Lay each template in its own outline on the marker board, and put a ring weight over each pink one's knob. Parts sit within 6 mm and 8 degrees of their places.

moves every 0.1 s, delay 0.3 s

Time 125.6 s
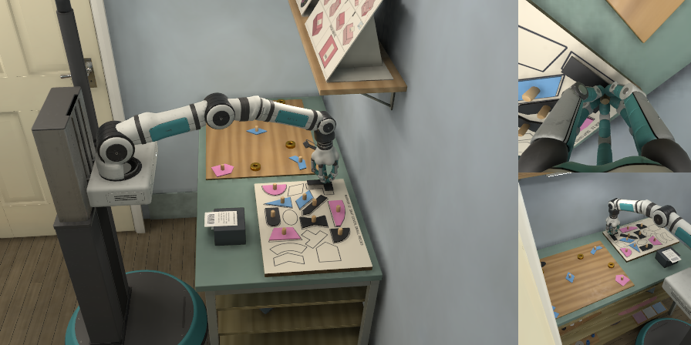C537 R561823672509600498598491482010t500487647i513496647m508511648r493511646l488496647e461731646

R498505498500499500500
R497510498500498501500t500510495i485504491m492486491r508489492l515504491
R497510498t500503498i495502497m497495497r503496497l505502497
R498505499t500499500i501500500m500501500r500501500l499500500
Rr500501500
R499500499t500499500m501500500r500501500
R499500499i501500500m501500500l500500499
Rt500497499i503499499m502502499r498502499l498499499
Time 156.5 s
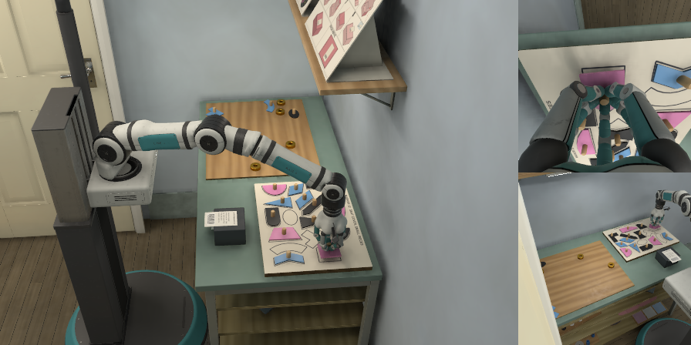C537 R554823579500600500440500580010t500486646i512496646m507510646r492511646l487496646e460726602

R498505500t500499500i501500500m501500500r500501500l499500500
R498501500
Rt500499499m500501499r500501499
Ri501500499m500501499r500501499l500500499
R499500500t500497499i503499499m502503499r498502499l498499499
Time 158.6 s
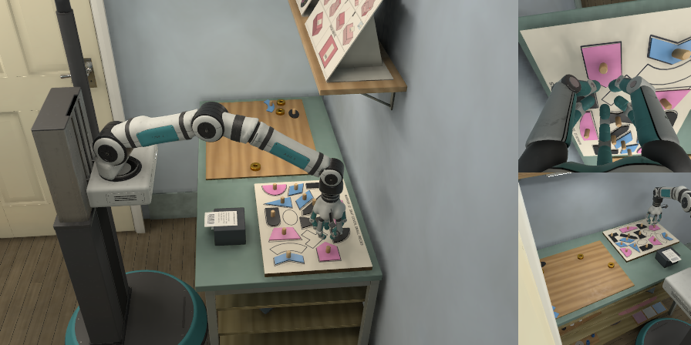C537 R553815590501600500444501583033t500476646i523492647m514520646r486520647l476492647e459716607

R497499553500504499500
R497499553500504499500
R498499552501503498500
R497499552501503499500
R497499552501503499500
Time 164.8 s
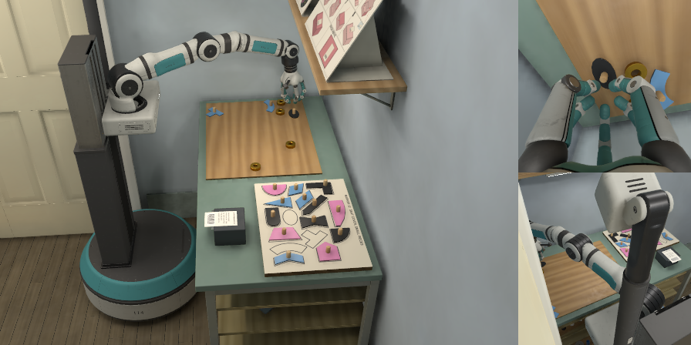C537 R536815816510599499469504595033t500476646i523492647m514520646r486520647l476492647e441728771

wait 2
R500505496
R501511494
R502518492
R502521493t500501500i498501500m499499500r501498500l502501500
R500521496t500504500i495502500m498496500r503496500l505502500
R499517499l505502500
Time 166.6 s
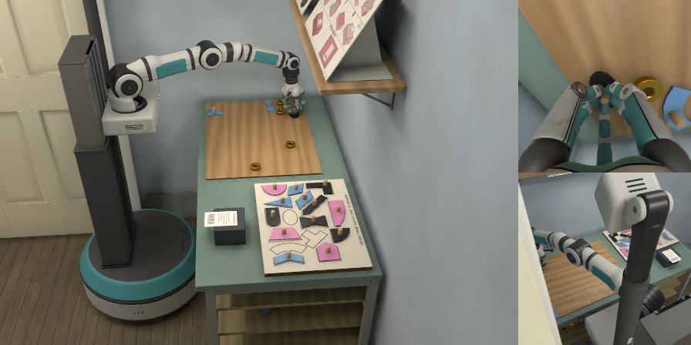C537 R538828813510599499469504595014t500485647i514496648m509512648r491512647l487496648e443737770

R498493499t500527480i461512466m477468467r523468467l538512467
R498482498t500522485i467511473m481473475r520473474l532510474
R498473494t500519487i471510477m483476479r517476478l529509478
R498470487500501500500t500517489i473509481m484479482r516478482l526509481
R497473478t500515491i475508483m486480484r514480484l524508484
R497479469t500514491i477508484m486481485r514481485l523508485
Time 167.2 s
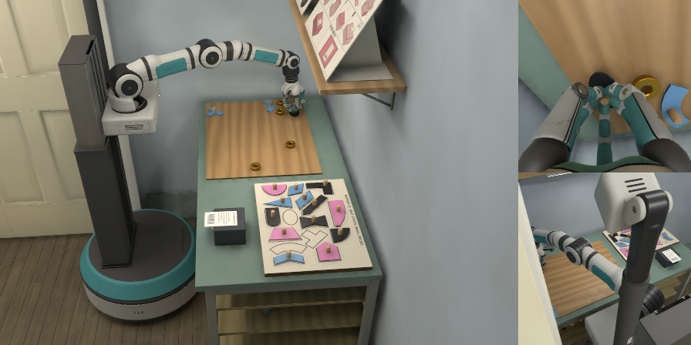C537 R538825813510599499469504595010t500488646i512496647m508511646r492510646l489496646e443734770

R496486459t500513492i478508485m487482486r513482486l522507486
R495493451i478508486m488483487l521507486
R495497446500501500500t500513492i479507486r512483487
R495499444m488484487l520507486
R495499444t500512493i479507487m488484488l520507487
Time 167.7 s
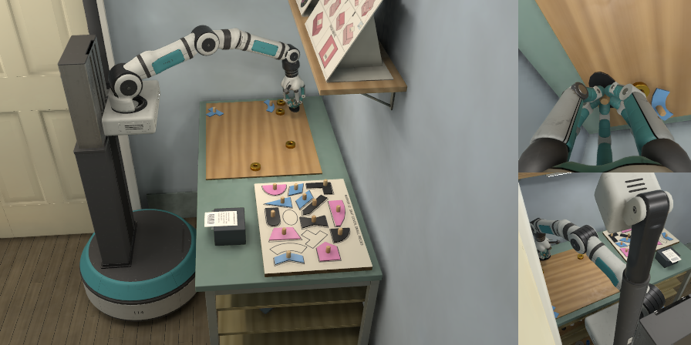C537 R537814800510599499470504595010t500487646i512496647m508511646r492511647l488496647e441717764

R495499445i480507487
R495499445r512484488
R494499445500501500500l519507488
R495499444
R495499444
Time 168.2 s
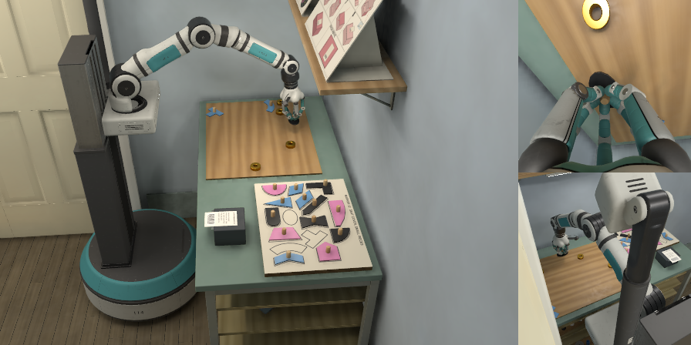C537 R534813771510599499470504595010t500487646i513496647m508511647r492511647l488496647e439704750

R495498445499501500500
R494499445
R495499445
R495499445
R495499445
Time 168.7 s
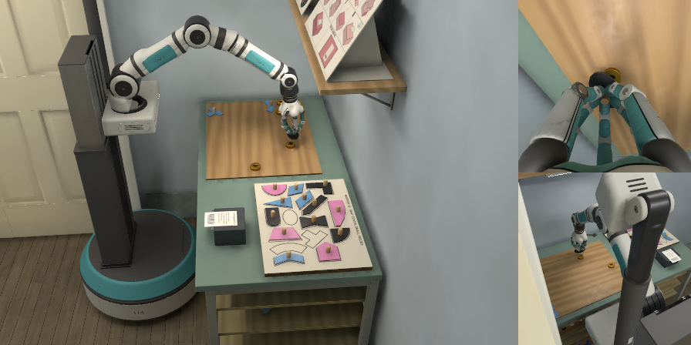C537 R532813742510599499472504596011t500487646i513496647m508511647r492511647l488496647e438698736

R495499445500501500500
R495499445
R495499445
R495499445
R495499445499501500500
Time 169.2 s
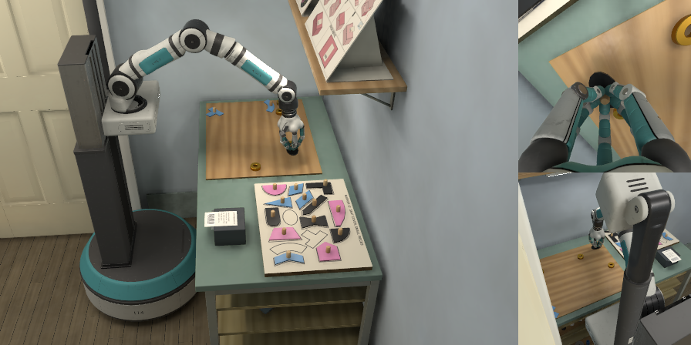C537 R530813712510599499472504596011t500487646i513496647m508511647r492511647l488496647e437697723

R495499445
R495499446500501500500
R495499446
R494499446i481508487r511484488
R495498445
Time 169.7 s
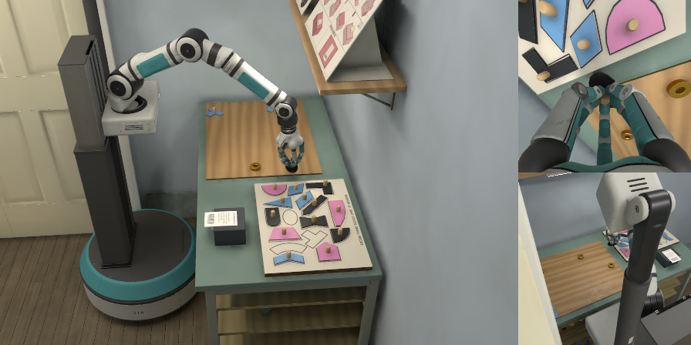C537 R527814683510600499473504596011t500487646i513496647m508511647r492511647l488496647e436701709

R495499445499501500500
R495499446
R495499446
R495501450
R495505458
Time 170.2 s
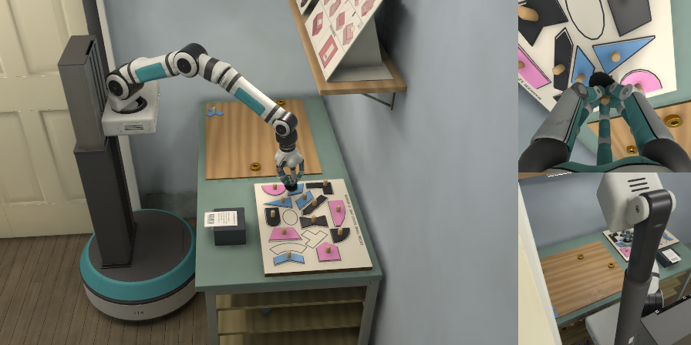C537 R525813653510600499474503597011t500487646i513496647m508511647r492511647l488496647e436709695

R496509468500501500500
R497513476
R499515485
R499514494
R499510500
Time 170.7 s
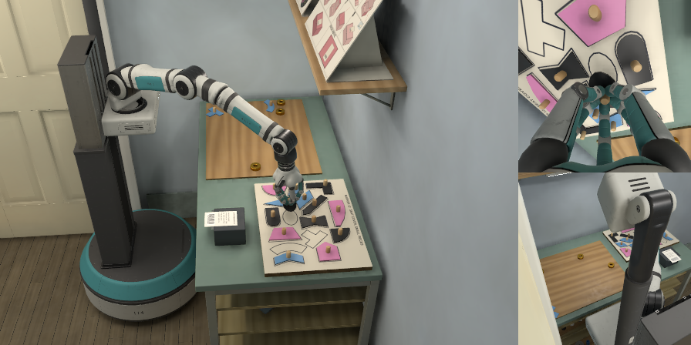C537 R523816628510600499475503597011t500487646i513496647m508511647r492511647l488496647e435726684

R499505502
hold
R499498501
hold
hold
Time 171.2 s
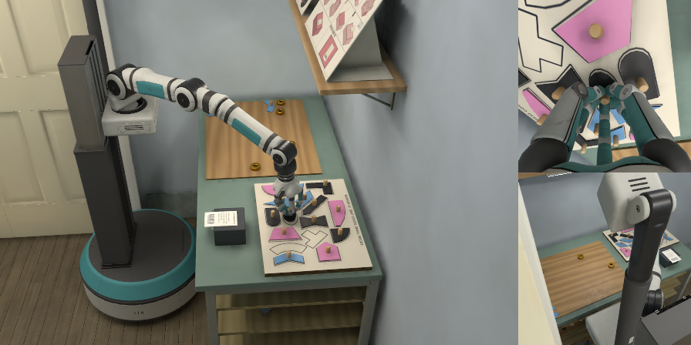C537 R523823624510600499476503597011t500487646i513496647m508511647r492511647l488496647e436734681

hold
R499498502
R499498503
hold
hold
hold
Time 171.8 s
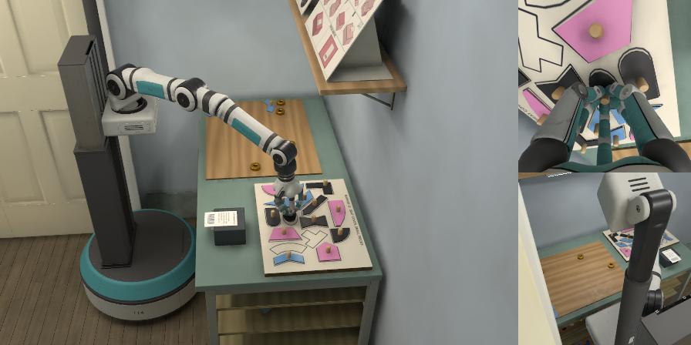C537 R523823624510600499476503597011t500487646i513496647m508511647r492511647l488496647e436734681

R500506501
R502511502500499499500t500508495i485506491m491487491r509487491l514506491
R502510502t500503498i495502497m497496497r503496497l505502497
R500504501t500499500i501500500m500501500r500501500l499500500
R499501501
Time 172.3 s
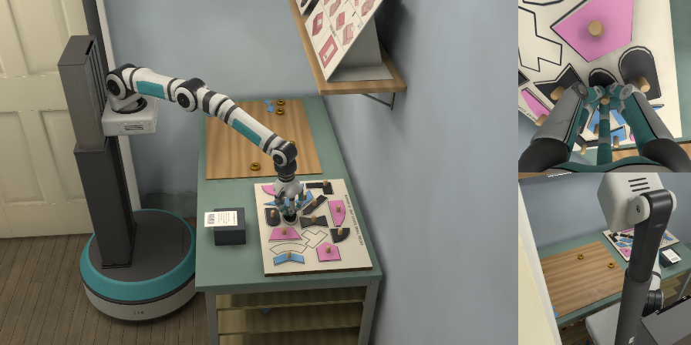C537 R523824625510600499475503597011t500487646i513496647m508511647r492511647l488496647e436734682

Rt500499500i501500500m500501500r500501500
Rm501501500l500500499
Rt500497499i503499499m502502499r498502499l498499499
Rt500493499i507497499m504505499r496506499l492497499
Rt500490500i511496499m506507500r494508499l488496499
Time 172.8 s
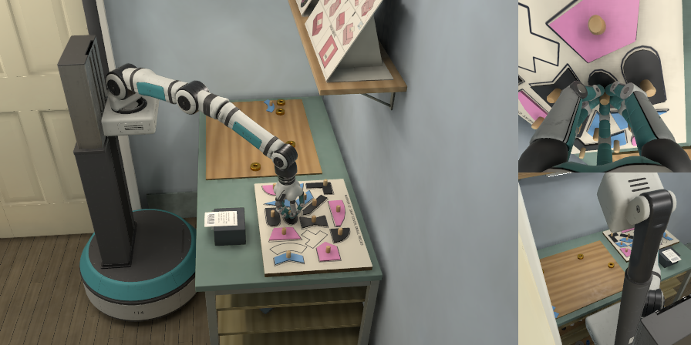C537 R524827625510599499475504597015t500485647i515496648m509513647r491512647l486496648e436737682

Rt500493501i508497500m504506500r495506500l492497500
Ri504499500
R499492501m501501500
R499484501
R499478501
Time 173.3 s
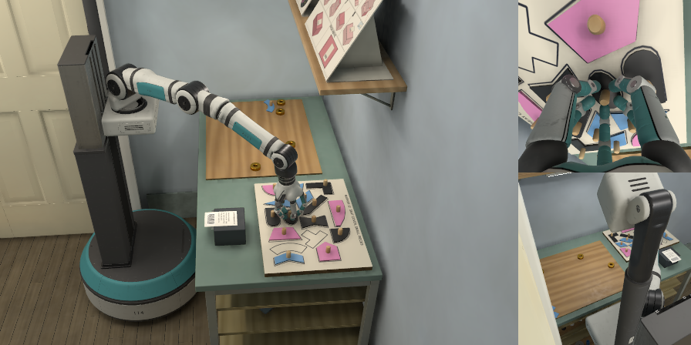C537 R524827625510599499475504597032t500476646i524492647m514519646r486519646l477492646e436737682

R498477501
R498479506500501500500i499500500
R498484514500503500500
R497490525500505501500
R497495534501508501500
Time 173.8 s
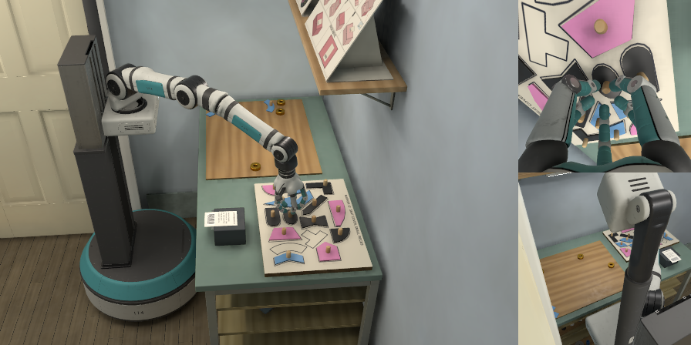C537 R524818625510599499475504597033t500475647i524492647m514520646r485520646l476492646e436732682

R497498544501509501500
R496498552501509501500
R495498557501509501500
R495498558501509500500
R496499557501509500500
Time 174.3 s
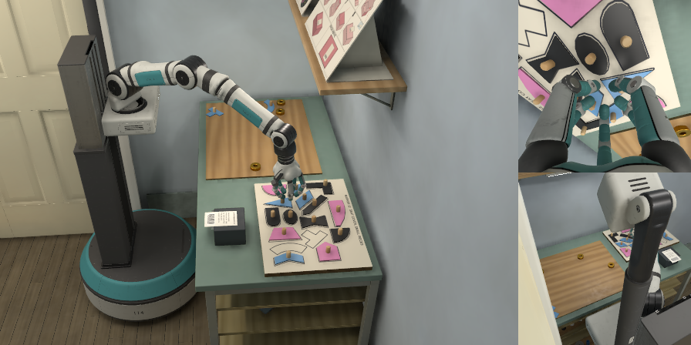C537 R523815642509600499487503599033t500475647i523492647m514520646r485520646l476492646e435716689

R496499557501509501500
R496499557501510501500
R496499557502510501500
R495499557502509501500
R495499556501509501500
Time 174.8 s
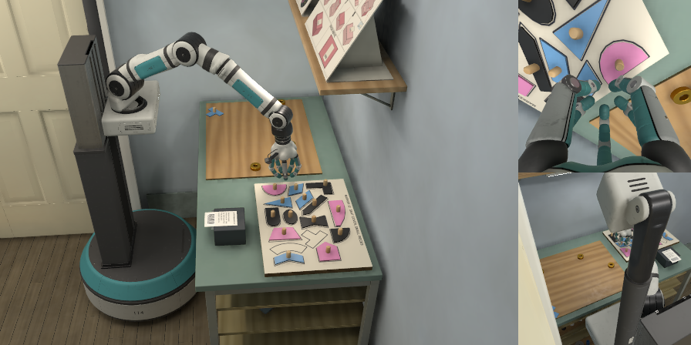C537 R521815673508600498505501600033t500475647i523492647m514520646r485520646l476492646e434701703

R495499556501509501500
R496499557501509501500
R496499557501509500500
R496499556501510500500
R496499556501510501500
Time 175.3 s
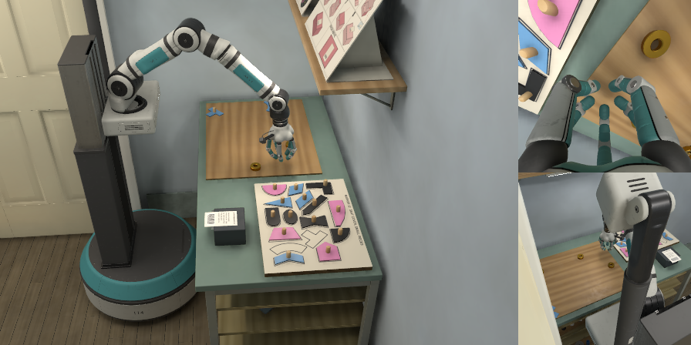C537 R519815703506600499522500598033t500475647i523492647m514520646r485520646l476492646e433693718

R496499556501509501500
R496499556502509501500
R495499556502509501500
R495499555501509501500
R496499555501509500500
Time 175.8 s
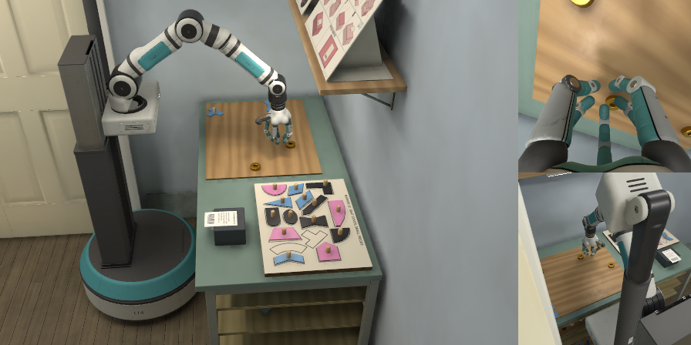C537 R517815734505600498539499592033t500475647i523492647m514520646r485520646l476492646e433691732

R497499556501510500500
R496499556501510501500
R495499556501509501500
R495499555501509501500
R496499555501509500500
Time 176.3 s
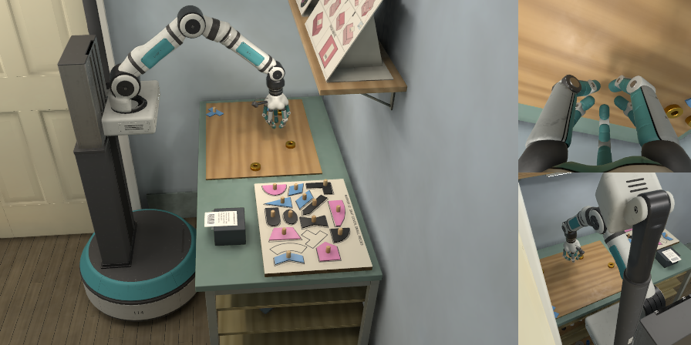C537 R515815765504600499555499584033t500475647i523492647m514520646r485520646l476492646e432692746

R496499555501509500500
R496499556501510501500
R496499555501510501500
R496499555501509501500
R496498555501509500500
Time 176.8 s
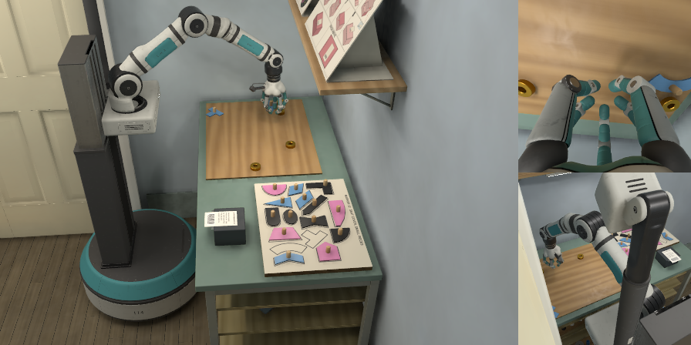C537 R513815795502600499569499573033t500475647i523492647m514520646r485520646l476492646e432697760

R496499550501509500500
R496499542501509500500
R497500531501507501500
R498502523501505500500
R499503513501503500500
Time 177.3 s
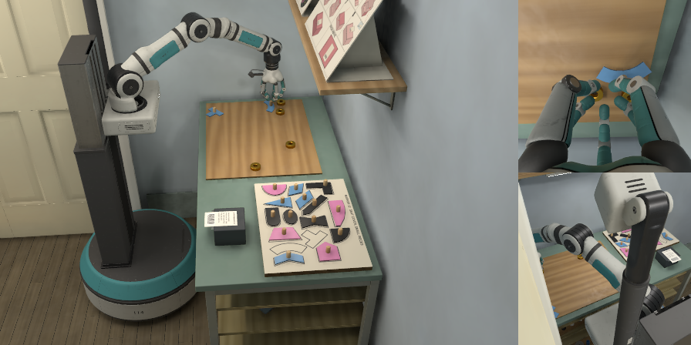C537 R511815824501600499580500560033t500475647i523492647m514520646r485520646l476492646e432709774

hold
R499498499
hold
hold
hold
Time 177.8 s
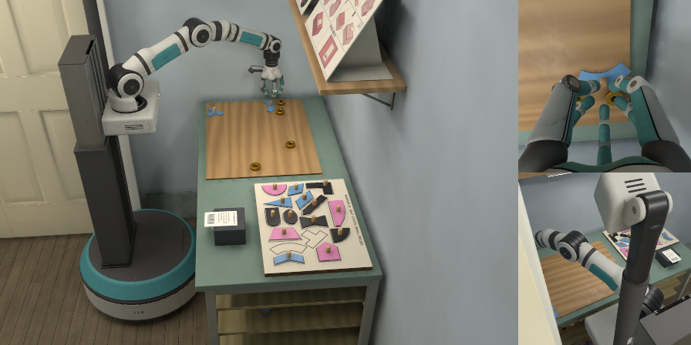C537 R511816833500600500584500554033t500475647i523492647m514520646r485520646l476492646e432716779

hold
R500499497
hold
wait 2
R498508499
R498517498t500502500i498501500m499499500r501499500l501501500
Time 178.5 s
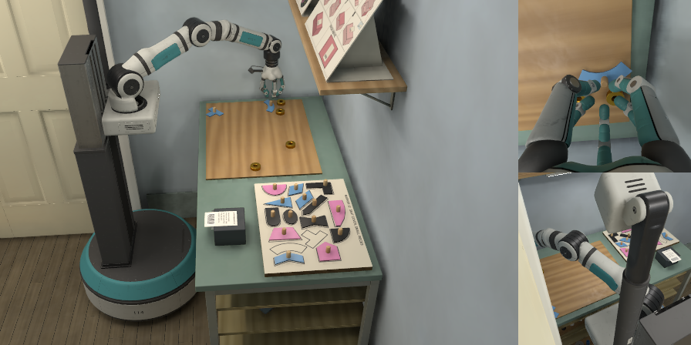C537 R511816833500600500584500554033t500475647i523492647m514520646r485520646l476492646e432716779

R498523498t500505500i495502500m497497500r503497500l504502500
R499523499t500505500
R499518499t500505500i495502500m497496500r503496500l505501500
R499511499t500505500i495501500m498496500r503496500l505501500
R499504499t500505500i495501500m498496500r503496500l505501500
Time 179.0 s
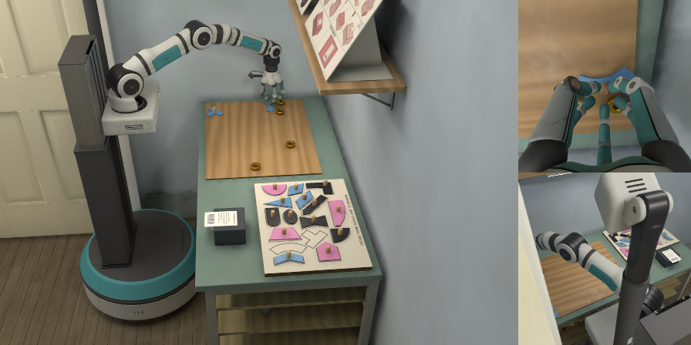C537 R511824832500600500584500554029t500478647i521493647m513518646r487518646l478493647e433719779

Rt500505500i495502500m497496500r503496500l505502500
Rt500506500i495502500m497496500r503496500l505502500
Rt500506500i494502500m497496500r503496500l505502500
Rt500501500i499500500m500499500r500500499l505502500
Rt500508495i489503493m494492494r506491494l510503494
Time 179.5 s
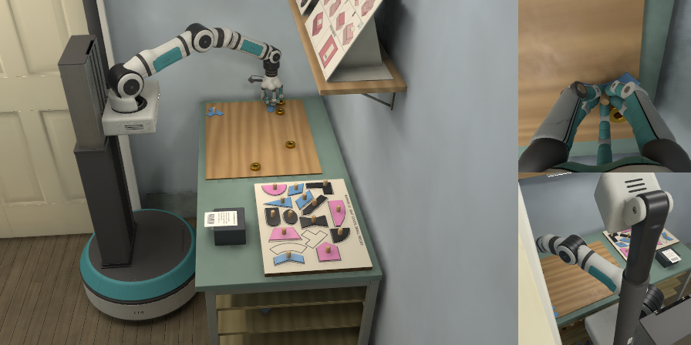C537 R511829833500600500584500554016t500486647i514495647m510513647r490513647l485495647e434722780

R499498499t500520486i473509479m484478481r516477481l525508481
R499489499t500527480i465511469m479471471r521470471l533511470
R499478498t500522485i470509476m482475477r519474477l529509477
R499472492500497500500t500519487i474508480m484478481r516478481l525508481
R500472483500494500500t500517489i476507483m486480484r515480484l522507484
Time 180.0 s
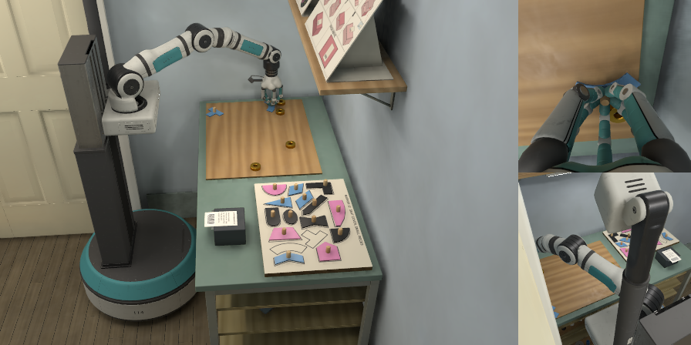C537 R511828832500600500584500554011t500489646i512497646m508512646r492512646l488496646e434722780

R500477473500492500500t500516490i478507484m487481485r514481485l521507485
R500483465500489500500t500515491i479507486m487482487r513482487l519506487
R500490456500487500500t500514491i480506486m488483487r512483487
R500496449500487500500t500514492i481506488m488484488l518506488
R500499446500487500500t500513492r512483488
